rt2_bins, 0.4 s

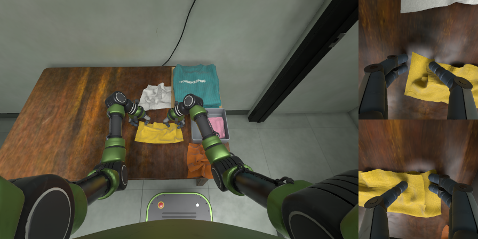R 541 32 21, -1 12 -99, 6 -99 -12, 40, tips 0 -29 146, 12 28 146, -12 28 147. L 558 224 19, 3 1 -100, 2 -100 -1, 40, tips 0 29 145, 12 -28 147, -12 -28 147. Base. Head 0 60. Camera 100 1 859, 50 0 -87, 0 -100 0

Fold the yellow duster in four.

0 128 129 135 127 128 128 175 128 128 128 128 128 128 128 128 128 128 127 135 128 128 128 175 128 128 128 128 128 128 128 128 128 128 128 128 128 128
